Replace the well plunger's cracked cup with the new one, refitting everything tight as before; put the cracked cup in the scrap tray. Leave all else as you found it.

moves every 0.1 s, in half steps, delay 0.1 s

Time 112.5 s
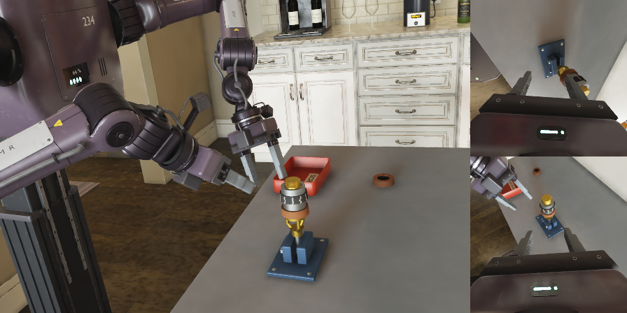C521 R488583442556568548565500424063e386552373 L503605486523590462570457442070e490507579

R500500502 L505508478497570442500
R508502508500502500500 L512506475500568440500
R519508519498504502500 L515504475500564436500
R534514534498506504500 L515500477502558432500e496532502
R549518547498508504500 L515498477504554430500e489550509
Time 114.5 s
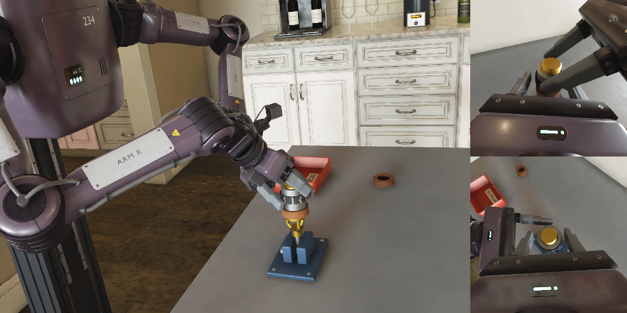C521 R516600466557574535552500415063e418564395 L516606463549536420415500448070e487534578

L496498496
hold
R496498498
hold
hold
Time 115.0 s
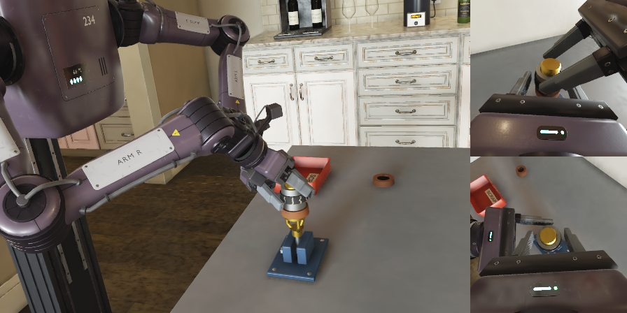C521 R516599466557574535552500415063e418564395 L516606463549536420415500448070e487534578

L498498502
R498498500500500500473 L498498502502500498474
L496498502
hold
R496500500
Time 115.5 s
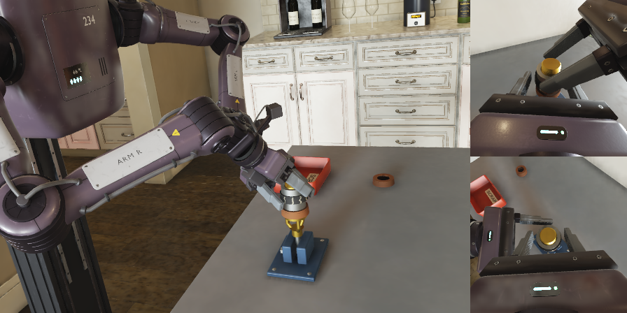C521 R516599466557574535552500415062e418564395 L516606463549536421415501448070e487534578

hold
L500500500500498500500
hold
hold
R496490500
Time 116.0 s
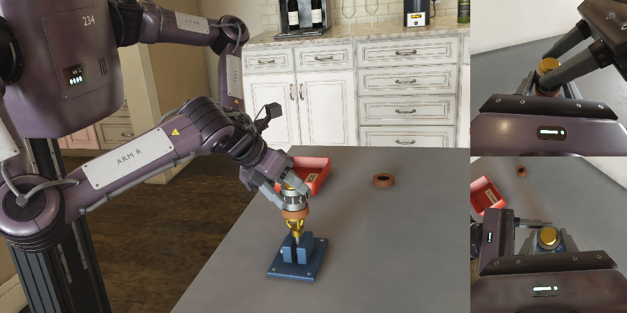C521 R516599466557574535552500415047e418564395 L515606463549536421415501448055e487534578

R496476500
R498460498
R496452498
R488452493
R479458487
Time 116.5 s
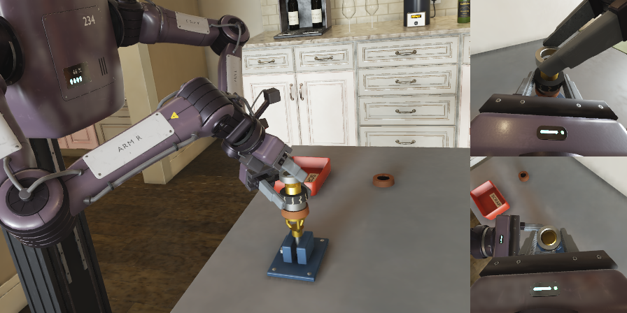C521 R515590466557574535552500415047e420561394 L515606463549536421415500448055e487534578

R457472473e477500479
R436488460e450506467
R423494451
R419494451 L500496498
R423496453 L500484498
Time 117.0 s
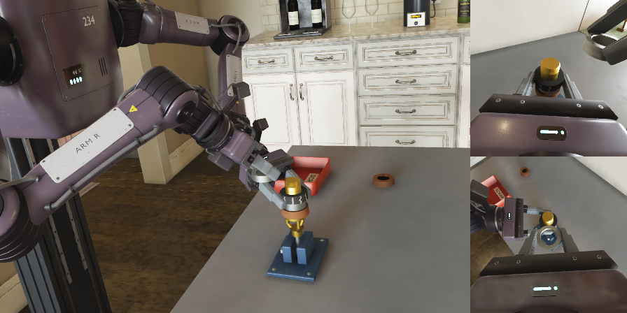C521 R498586455557574535552500415047e406560384 L515606463549536421415500448055e487534578

R430498458 L500466498
R448498469 L500438498
R467498482 L500420502
R482498493 L501416510498494502500e490458529
L502432528502488506500
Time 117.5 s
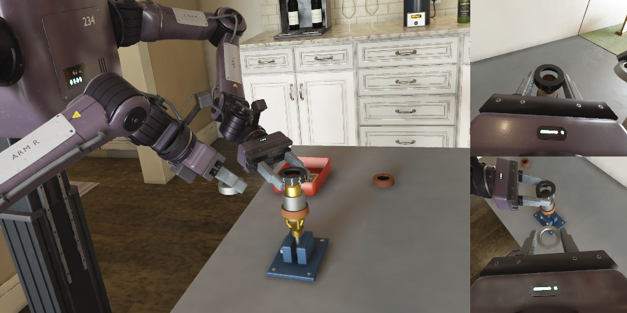C521 R486585448557574535552500415047e393557377 L516593464550537421416500447055e486529583

L510472561505478510500
L519506593507472512500
L518526605507468514500
L516534607507466516500
L518538605507466516500
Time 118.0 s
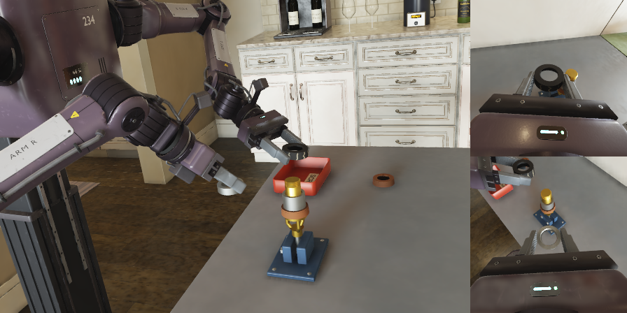C521 R486585448557574535553500415047e392557377 L520591485562547438432495427055e476522596

L518540603509468515500
L518540605509468515500
R498498500 L516542605509466517500
L514542603509466517500
L514542603507468514500
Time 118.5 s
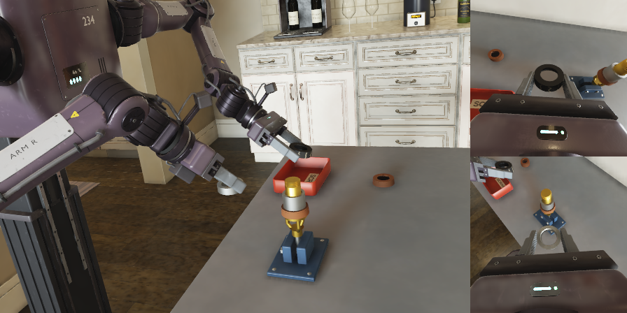C521 R486585448557574535552500415047e393557377 L526604518570563466462493408055e462518606

L514542605507468514500
L512542603509466517500
L514542603509466517500
L512542601509468515500
L508544595509468515500
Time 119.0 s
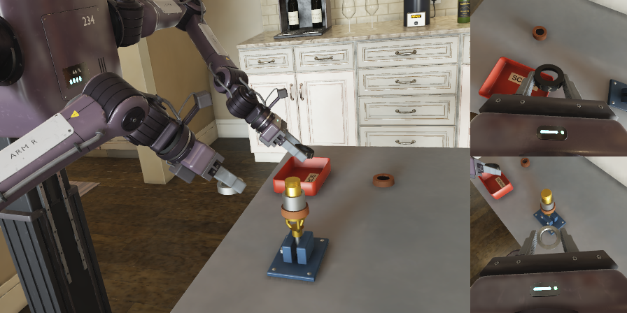C521 R486585448557574535552500415047e393557377 L530616547566575493494497400055e457516609

L507544583507472512500
L505540550504482508500
L501532518502492504500
L498516502
hold
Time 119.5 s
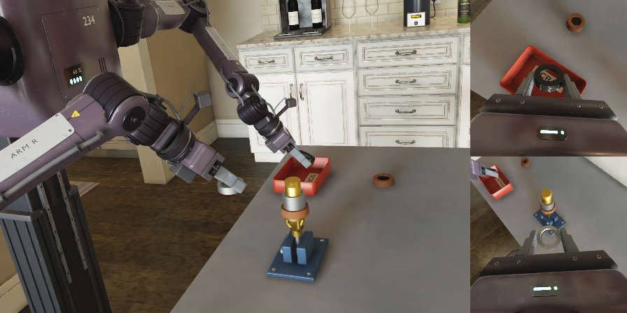C521 R486585448557574535552500415047e393557377 L532626559561579505509500400055e461518607

hold
hold
L496506500
L496518502
L496526502
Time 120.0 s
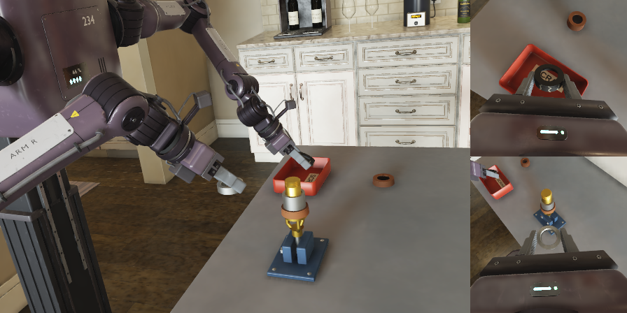C521 R486585448557574535552500415047e393557377 L531628559561579505508500400055e462519607

L496530502500498500500
L492534504
L494534504500498498500
L494528502
L496518500
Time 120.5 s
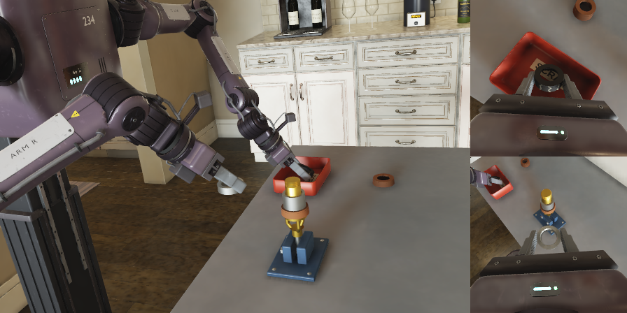C521 R486585448557574535552500415047e393557377 L531637560561579506510500400055e466522604

L496508500
hold
L496498500
hold
L496492500
hold
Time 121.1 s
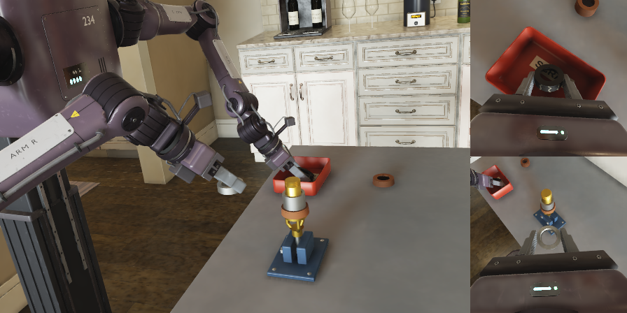C521 R486585448557574535552500415047e393557377 L530638560561579506510500400055e467523603

L498496498
hold
hold
L498498500
L500504500500500500517
hold
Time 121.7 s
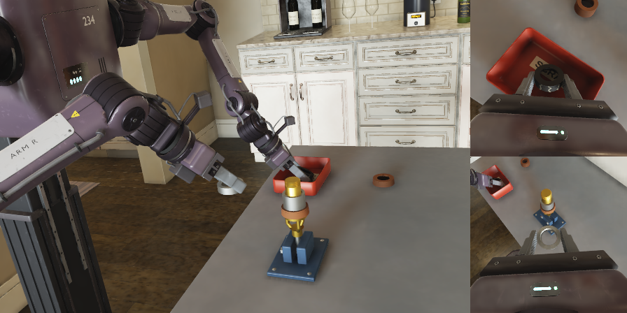C521 R486585448557574535552500415047e393557377 L531639560561579506510500400055e467523603

L498504500500502500500
hold
hold
hold
L498498500500500500504
